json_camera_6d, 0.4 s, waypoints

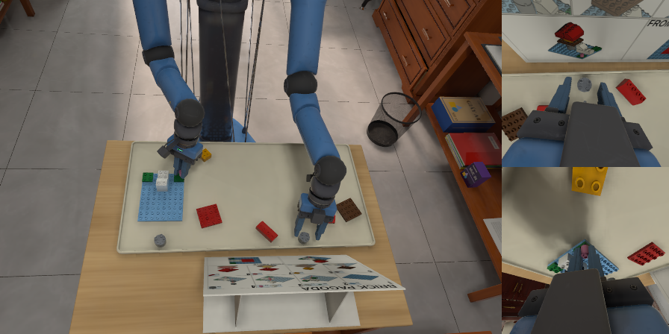R -217 14 1037, -24 72 66, 89 43 -15, 14. L 164 189 963, -16 81 56, -98 -17 -3, 52. Base. Camera 949, 12 -52 -84
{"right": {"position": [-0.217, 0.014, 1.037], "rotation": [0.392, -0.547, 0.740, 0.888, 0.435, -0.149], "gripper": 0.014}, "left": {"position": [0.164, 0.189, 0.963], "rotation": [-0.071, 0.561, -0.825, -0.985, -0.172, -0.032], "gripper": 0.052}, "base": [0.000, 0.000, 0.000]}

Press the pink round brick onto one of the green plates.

{"right": {"position": [-0.217, 0.015, 1.038], "rotation": [0.392, -0.550, 0.737, 0.888, 0.436, -0.147], "gripper": 0.000}, "left": {"position": [0.161, 0.203, 0.982], "rotation": [-0.067, 0.562, -0.824, -0.985, -0.168, -0.034], "gripper": 0.052}, "base": [0.000, 0.000, 0.000]}
